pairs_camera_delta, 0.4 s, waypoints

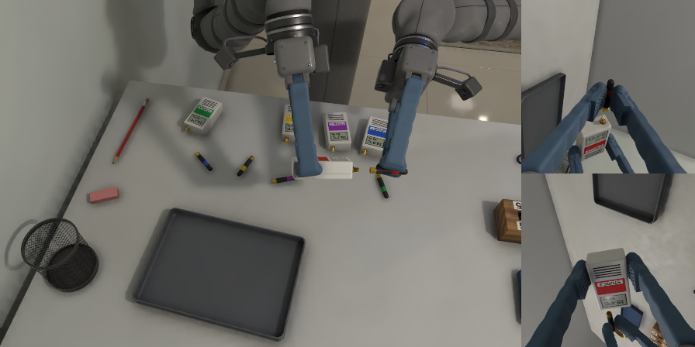R 64 -17 613, 14 97 18, 3 -18 98, 44. L 179 -13 602, -28 91 -31, -2 -33 -94, 6. Camera 680, -1 -57 -82

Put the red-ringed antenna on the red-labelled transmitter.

R: position x=+0 y=+0 z=+0 grip=-11 | L: position x=-10 y=-3 z=+0 rotation rx=+0.3 ry=+0.0 rz=-1.3 grip=+1
